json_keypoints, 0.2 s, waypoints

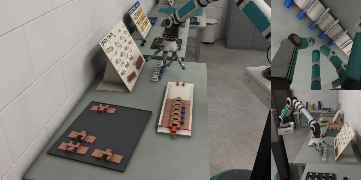R 429 -503 46, 11 5 -99, -47 -88 -10, 18, tips 0 -16 146, 111 -36 131, 10 14 146, -10 14 146, -113 -37 129. Base. Camera 764 912 703, -9 -86 -50, -99 11 -2
{"arm": {"points": [415.7, -509.3, 165.1, 438.3, -486.8, 47.9, 420.6, -519.8, 44.2], "thumb": [0.0, -16.4, 146.4], "index": [111.4, -35.9, 130.7], "middle": [10.0, 14.0, 146.4], "ring": [-9.7, 13.8, 146.4], "little": [-113.0, -36.8, 129.0]}, "base": [0.0, 0.0, 0.000]}

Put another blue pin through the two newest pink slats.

{"arm": {"points": [413.3, -536.7, 163.6, 439.0, -515.7, 46.8, 417.8, -546.3, 42.6], "thumb": [0.0, -16.8, 145.7], "index": [112.9, -35.8, 129.1], "middle": [9.9, 13.9, 146.4], "ring": [-9.6, 13.7, 146.4], "little": [-113.3, -36.5, 129.4]}}
